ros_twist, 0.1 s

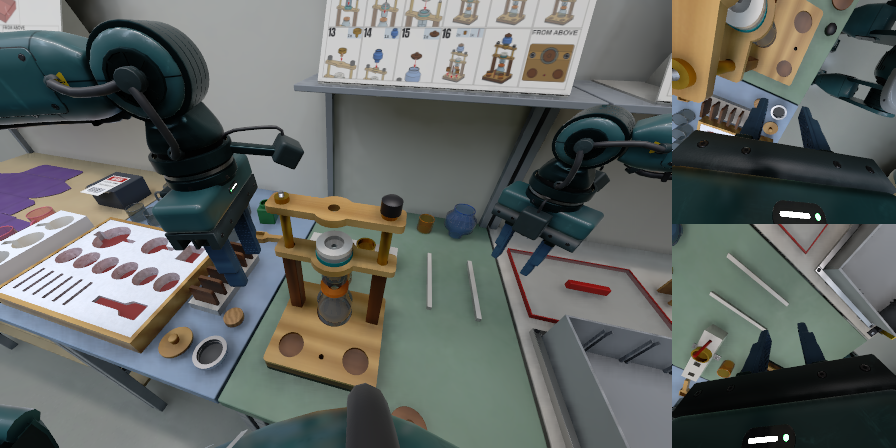R 437 -260 962, 1 -1 -100, -74 -67 0, 38. L 320 148 1039, 0 -9 -100, -100 -4 0, 44. Base. Head 6 39. Camera 115 9 1276, 77 8 -63, 10 -99 0

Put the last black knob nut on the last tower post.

right_twist: {linear: {x: 0.000, y: 0.000, z: 0.000}, angular: {x: 0.00, y: 0.00, z: 0.00}}
right_gripper: {position: 0.038}
left_twist: {linear: {x: -0.114, y: -0.202, z: -0.023}, angular: {x: 0.09, y: -0.01, z: -0.63}}
left_gripper: {position: 0.044}
cmd_vel: {linear: {x: 0.000, y: 0.000}, angular: {z: 0.00}}
head: {pan: 0.00, tilt: 0.00}
